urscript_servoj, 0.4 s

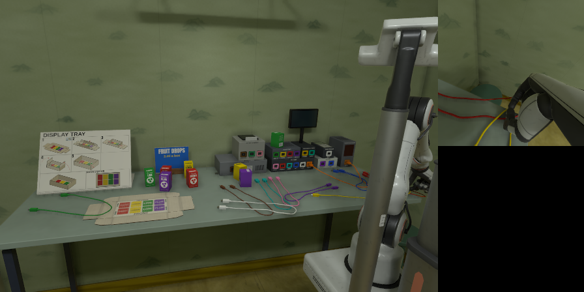R joints 57 10 116 -26 16 54, 417 -514 826, 34 1 -94, 1 -100 0, 0, tips 25 56 155, 26 75 157, 10 64 89, -14 61 79, -31 59 72. Torso joints 344. Base. Camera -563 670 1391, 94 -21 -27, -21 -98 1
servoj([0.9952, 0.1766, 2.0238, -0.4542, 0.2839, 0.9445])
rq_move(255)
set_thumb([0.025, 0.056, 0.155])
set_index([0.026, 0.075, 0.157])
set_middle([0.010, 0.064, 0.089])
set_ring([-0.014, 0.061, 0.079])
set_little([-0.031, 0.059, 0.072])
set_torso([0.344])
set_base([0.000, 0.000, 0.0000])

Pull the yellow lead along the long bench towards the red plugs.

servoj([1.0100, 0.1993, 2.0213, -0.4204, 0.2381, 0.9336])
set_thumb([0.025, 0.064, 0.151])
set_index([0.028, 0.066, 0.152])
set_ring([-0.014, 0.062, 0.079])
set_base([0.000, 0.000, 0.0001])
